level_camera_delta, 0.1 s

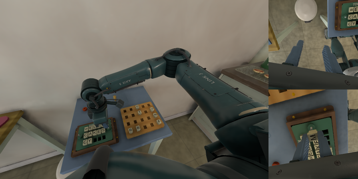R -137 402 220, 1 100 -1, 30 -1 -96, 21. L -411 214 117, -1 100 0, 100 1 -3, 44. Base. Camera 498, 0 65 76, 100 0 0

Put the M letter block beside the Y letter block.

R463504466500500501494 L500500500 B500500500
